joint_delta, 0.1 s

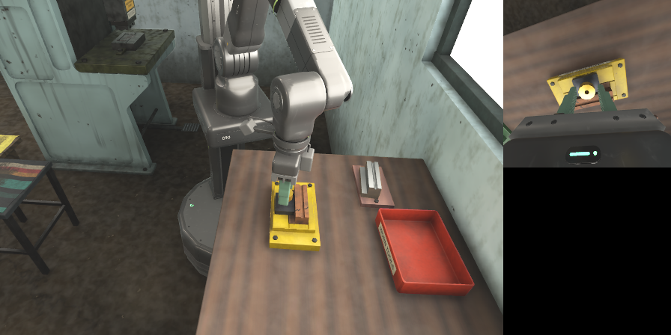R joints -3 41 80 0 59 -54, 589 -41 75, 0 0 -100, -84 55 0, 40. Torso joints 437. Camera 1046 -267 568, -73 24 -65, 31 95 0

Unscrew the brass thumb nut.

R501500499500501774500
